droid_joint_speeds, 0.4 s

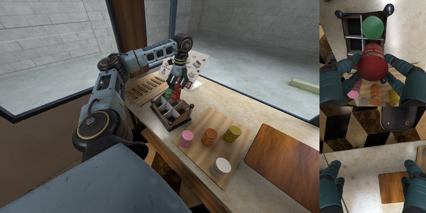R joints 10 122 16 117 -50 96 121, 342 -328 334, 0 0 -100, 0 100 0, 112, tips 19 -66 131, 19 66 131, -19 66 131, -19 -66 131. L joints 99 73 -86 89 -87 102 13, 471 430 211, 0 0 -100, 100 -7 0, 39, tips 19 28 130, 19 -27 131, -19 -27 131, -19 27 131. Torso joints 619. Base. Head 55 45. Camera 99 67 562, 40 58 -71, 82 -57 0

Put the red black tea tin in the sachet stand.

[0.00, 0.00, 0.00, 0.00, 0.00, 0.00, 0.00, 0.00, 0.000, 0.000, 0.000, 0.000, 0.000, 0.000, 0.000, 0.000, 0.000, 0.000, 0.000, 0.000, -0.28, 0.07, -0.09, 0.08, -0.05, -0.36, -0.01, 0.79, 0.000, 0.000, 0.000, 0.000, 0.000, 0.000, 0.000, 0.000, 0.000, 0.000, 0.000, 0.000, 0.000, 0.000, 0.000, 0.000, 0.00, 0.00]
